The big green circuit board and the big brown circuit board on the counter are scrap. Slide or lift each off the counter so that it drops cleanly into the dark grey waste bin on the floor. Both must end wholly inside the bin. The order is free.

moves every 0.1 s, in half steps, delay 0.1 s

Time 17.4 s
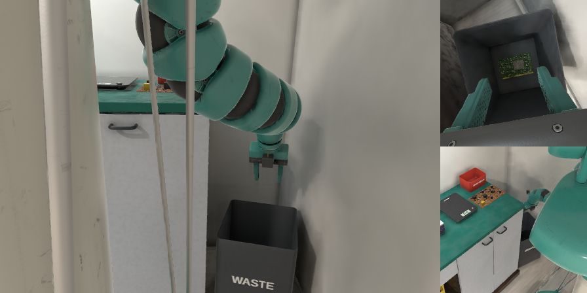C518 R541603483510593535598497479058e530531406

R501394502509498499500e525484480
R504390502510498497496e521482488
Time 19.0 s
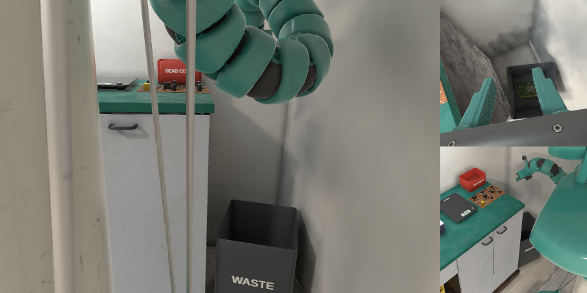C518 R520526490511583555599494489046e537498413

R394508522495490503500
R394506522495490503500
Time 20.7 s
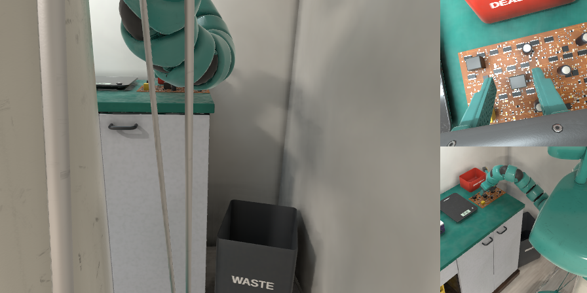C518 R458531504496588547600500510046e491499437

R501524497
R501532497
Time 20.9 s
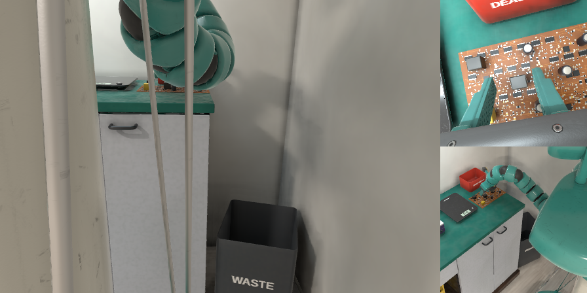C518 R458532504496588547599500510046e491499436

R499530498
R498520497
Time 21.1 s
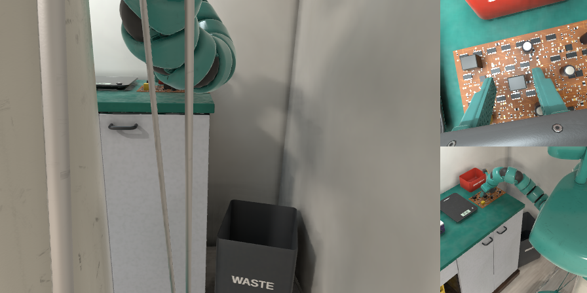C518 R459535504495588547599500511046e492502436

hold
hold
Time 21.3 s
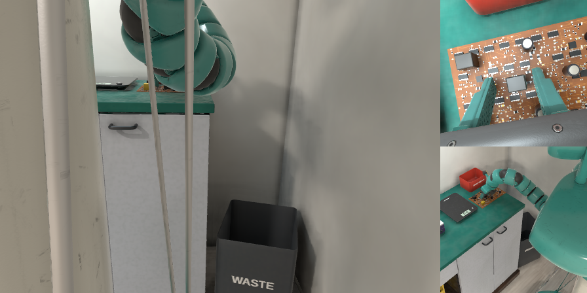C518 R459538504495589546599500511046e492503435

R499498498500500500460
R499498498500500500460
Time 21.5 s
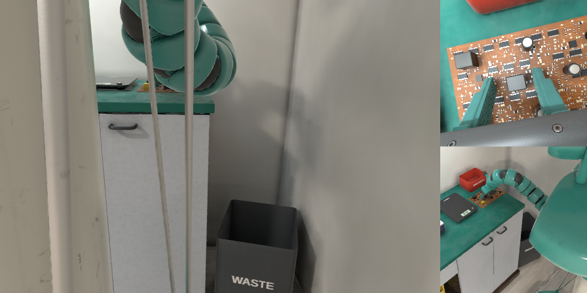C518 R459538504495588546599500511046e492504435

R499498498500500500460
R499498498500500500465
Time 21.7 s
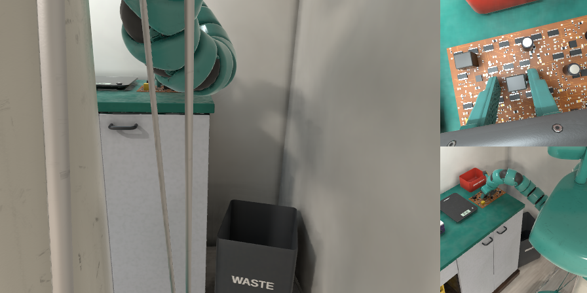C518 R459538504495588546599500510025e492504435

hold
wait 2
R499486498
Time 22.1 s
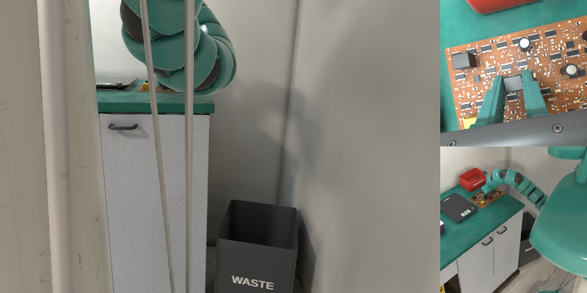C518 R459538504495589546599500511021e492503435

R499472498
R499458498
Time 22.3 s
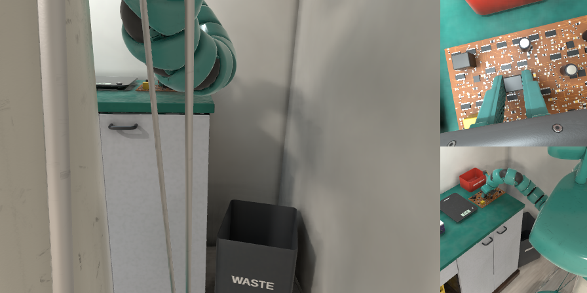C518 R459536504495589546599500511021e492503435

R499452498
R497464499
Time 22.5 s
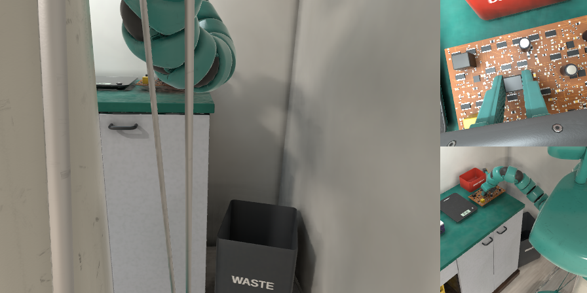C518 R459532504495589546599500511021e492501436

R497482499
hold
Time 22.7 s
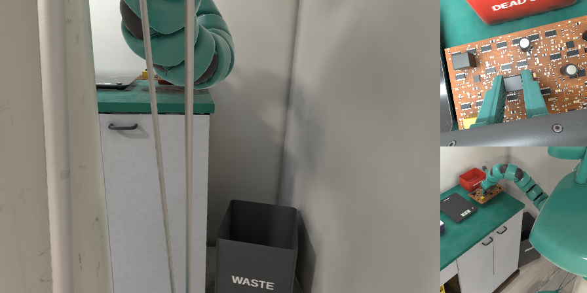C518 R458529504495589546599500511021e491498437

hold
R523496491502496499500
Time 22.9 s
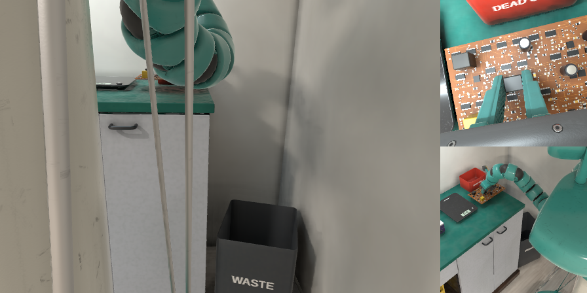C518 R459529504495589546599500511021e491498437

R548496483503490498500
R575494473505482497500
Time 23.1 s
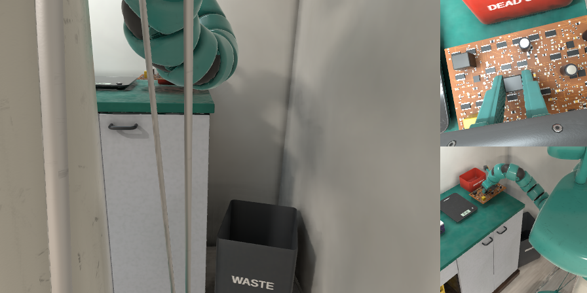C518 R462529503495588547599499513021e493498437

R590492467504478495500
R599492466504476495500
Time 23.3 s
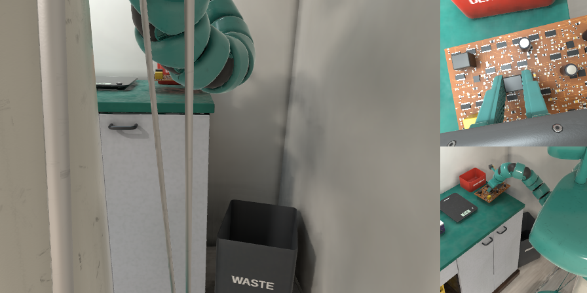C518 R471528500493587548598497520021e503499434

R600494465504476495500
R602494464504476495500
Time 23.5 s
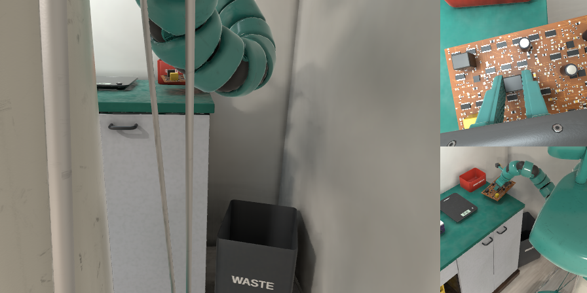C518 R481528497490587549596495528021e514499430

R604494463503476493500
R603494461505476492500
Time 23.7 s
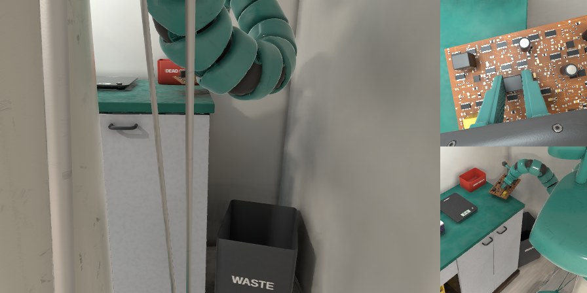C518 R492527493487586549593493536021e524500424

R601494462506476494500e585486432
R601496462504476495500
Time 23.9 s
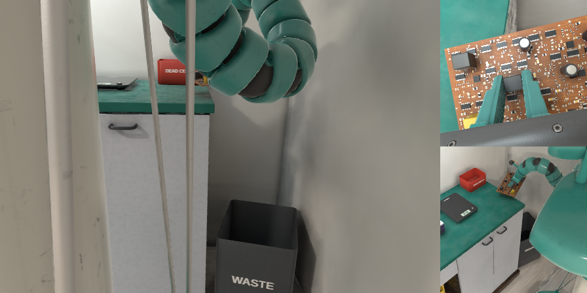C518 R503527489485586549589490544021e534500418

R602498464506476494500
R598512464506474494500
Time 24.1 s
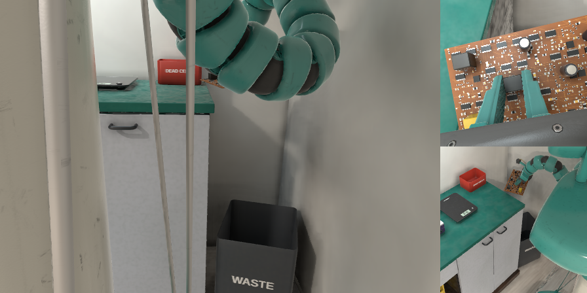C518 R514527485482585549584488552021e543498411

R591530466505474492500
R574556472506474491500
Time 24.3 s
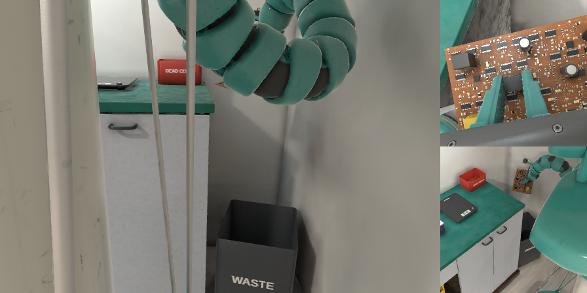C518 R525529482478584549578485560021e549500405

R553578480506472491500
R531592486506476494500
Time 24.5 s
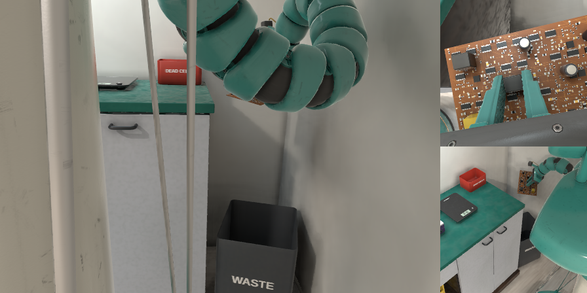C518 R532536479476584548571482568021e553504400

R514602492506480494500
R501606495505480492500
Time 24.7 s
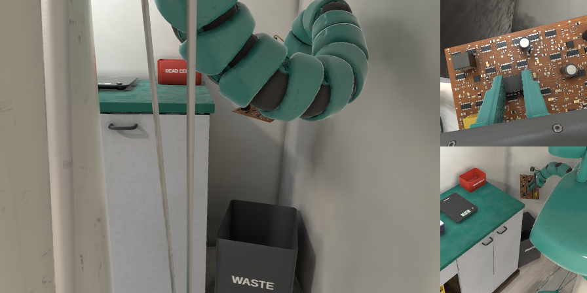C518 R535547478472584548565480573021e553511396

R498606497503482493500
R496606498504482495500
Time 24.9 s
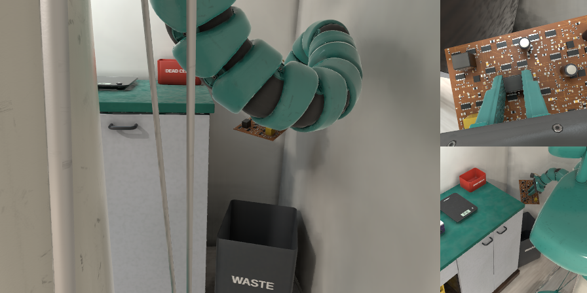C518 R535559478470583547558477578021e550518395

R497604499506482494500
R496604498505482492500
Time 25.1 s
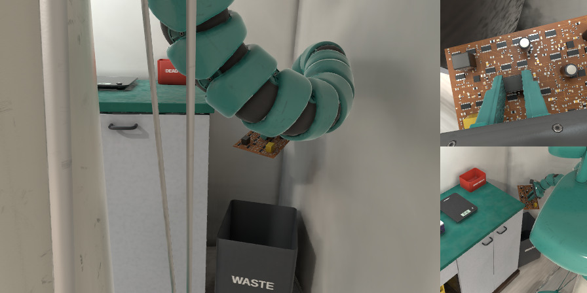C518 R535571478468583546553475581021e548525394

R495606496503482493500
R496604498506482494500
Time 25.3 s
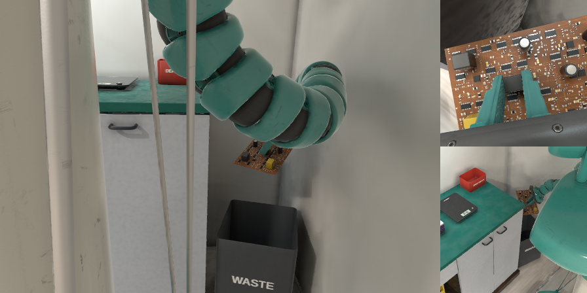C518 R535583477466583544546473585021e545531394

R499604498506482494500
R497604499505482492500
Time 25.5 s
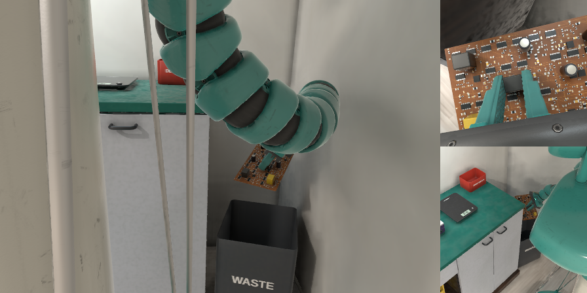C518 R535594477464582544540471587021e542537395

R497604499505482492500
R498604497503484493500
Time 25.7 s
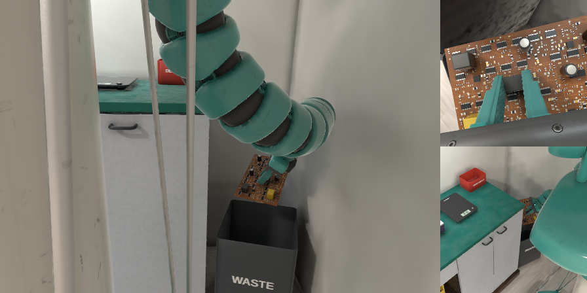C518 R535606477463582543533469589021e540542398

R498598497503484493500
R500578500503486493500
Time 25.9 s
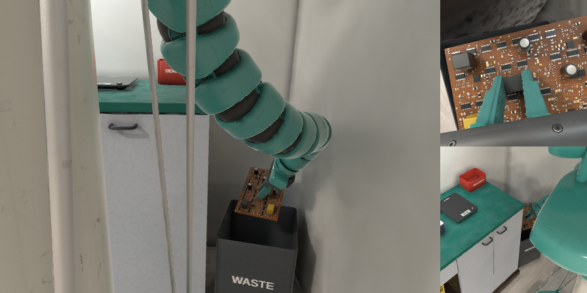C518 R535618477461582541527468591021e537545402

R496558498501488495500
R497526502
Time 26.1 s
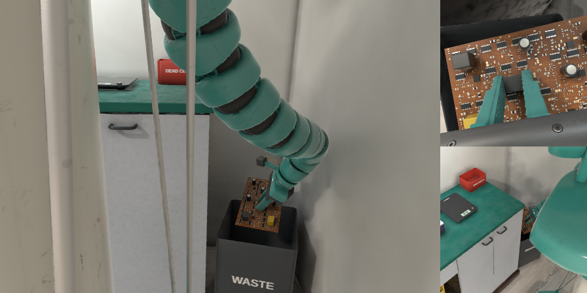C518 R535626477460582540522466592021e535547407

Re499508503
hold
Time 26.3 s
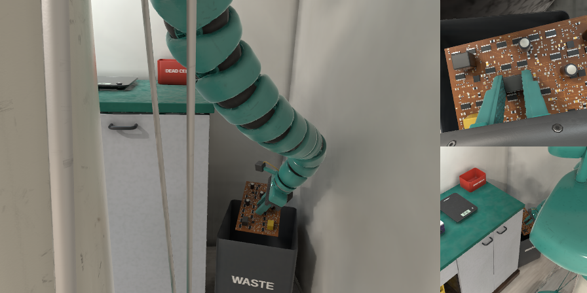C518 R534629477460583539520466592021e535547411

hold
hold
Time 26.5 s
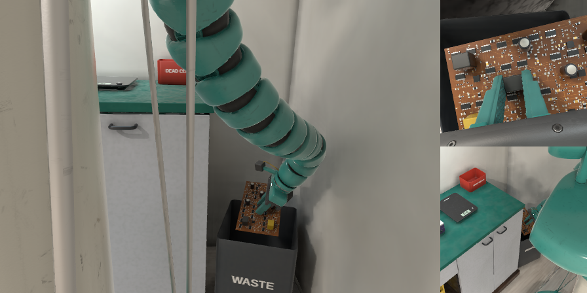C518 R534629477461583539520466592021e535548410

hold
R497498499502500499522
hold
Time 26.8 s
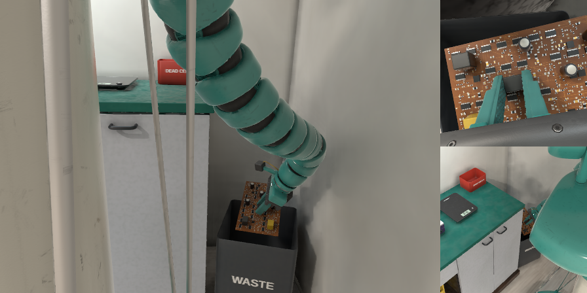C518 R534629477460583539520466592021e535548410

hold
R499496498
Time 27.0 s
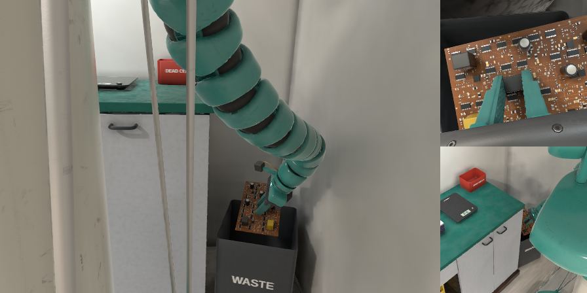C518 R534629477461583539520466592023e534548409

hold
hold
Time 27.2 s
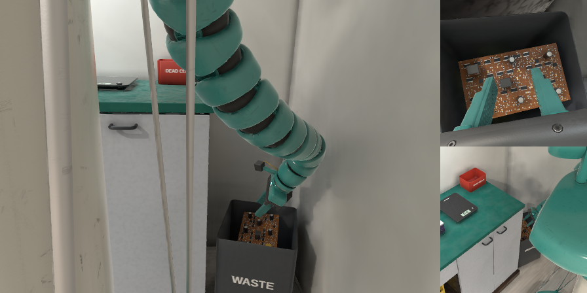C518 R534628477461583540520466592043e535548409

R500488496500500500512
R498466492
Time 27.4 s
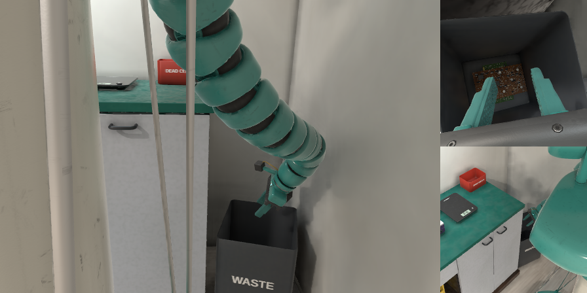C518 R534629477461583540520466592043e535548409

R494444487500500500522
R494420483e517484450
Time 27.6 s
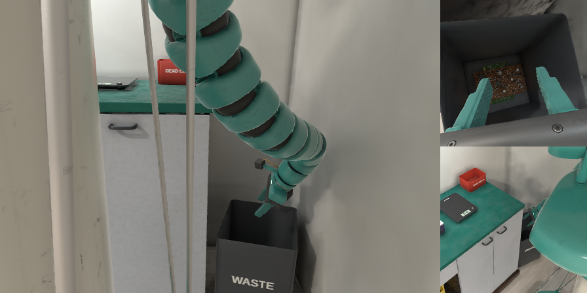C518 R534626476461583539520466592055e535548406

R489410478501500502514
R490406480
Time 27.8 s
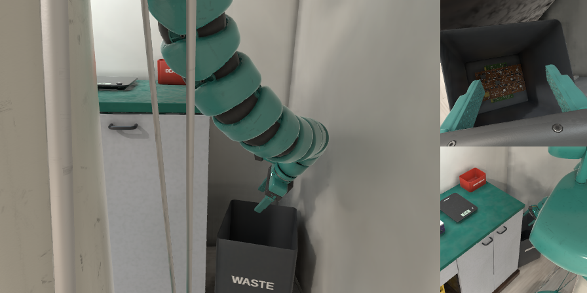C518 R533618474461583539520466592077e536547400

R491418482
R493434485
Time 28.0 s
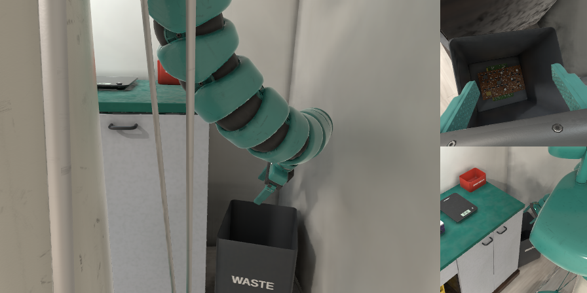C518 R532608472462583540520466592090e539544395

R497458490
R499480494
